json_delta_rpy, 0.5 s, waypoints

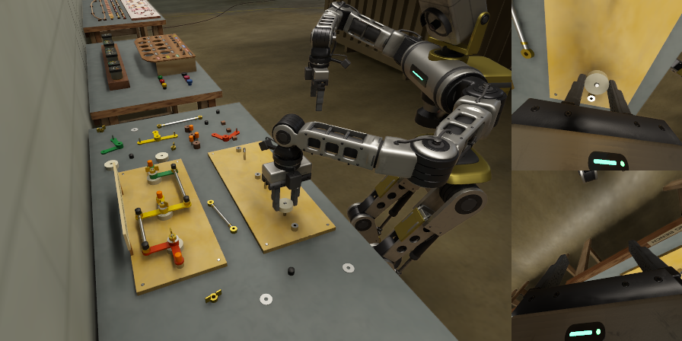R 383 -127 999, 0 0 -100, 0 100 0, 110. L 525 316 915, 0 0 -100, -93 -38 0, 41. Base. Camera 606 993 1496, -1 -82 -58, -100 2 -1

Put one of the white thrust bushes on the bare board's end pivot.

{"right": {"position": {"x": 0.1, "y": 0.1, "z": -0.1}}, "left": {"position": {"x": 0.0, "y": -0.9, "z": -15.8}, "rotation": {"roll": 0.0, "pitch": -0.1, "yaw": -0.1}, "grip": 0.27}}
